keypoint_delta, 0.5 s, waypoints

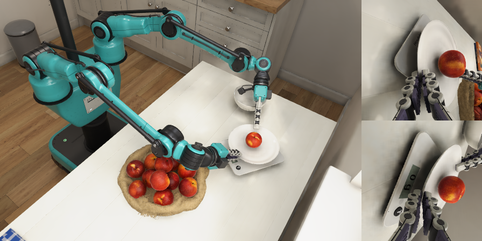R 241 894 636, 70 56 44, 43 -83 36, 4. L 345 892 788, -11 59 -80, -21 -80 -56, 4. Camera 945, 2 74 67, 100 -3 0

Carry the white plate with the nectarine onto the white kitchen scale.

R509512496503497500499504497 L509513494500504503499497498
